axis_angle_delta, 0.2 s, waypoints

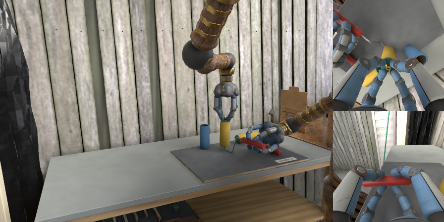R 508 -93 101, -14 98 -13, 67 0 -74, 33, tips 0 -26 177, 26 -4 177, -2 26 177, -26 5 177. L 687 -66 193, 1 2 -100, -5 100 1, 19, tips 0 19 180, 22 0 180, 0 -20 179, -22 0 179. Base. Camera -389 669 491, 92 -35 -20, -36 -93 -4

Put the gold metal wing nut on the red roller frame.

right position: 0.0 0.0 0.0; rotation: -0.15 0.97 0.17 0.3; gripper: 1.8; thumb: -0.3 1.7 -0.9; index: -2.2 1.8 -1.2; middle: 1.6 -2.3 -1.4; ring: 2.5 -2.0 -1.5
left position: 0.0 -0.1 0.0; rotation: 0.01 0.02 -1.00 25.5; thumb: 0.0 -0.1 0.0; index: -0.1 0.2 -0.1; middle: 0.0 -0.1 0.0; ring: 0.0 -0.2 0.0
base: 0.0 0.0 0.0
